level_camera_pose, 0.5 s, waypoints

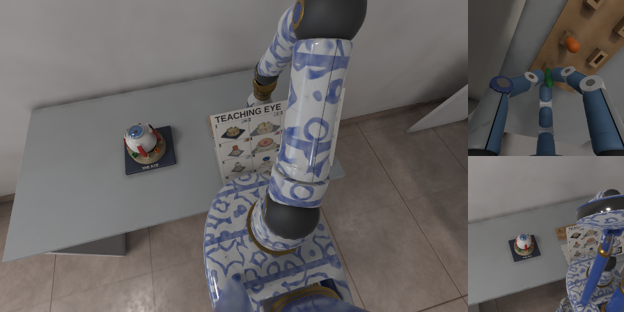R 93 706 516, -1 100 8, -25 -8 97, 12, tips 0 -11 147, 14 8 148, -13 7 147. Base. Head -15 64. Camera 762, 0 90 44, 100 0 0
R523677379499600508475492597012t500500500i500500500m500500500 B500500500 E500500

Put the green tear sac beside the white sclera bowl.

R522670379499600508475492597008i498499500m503500500
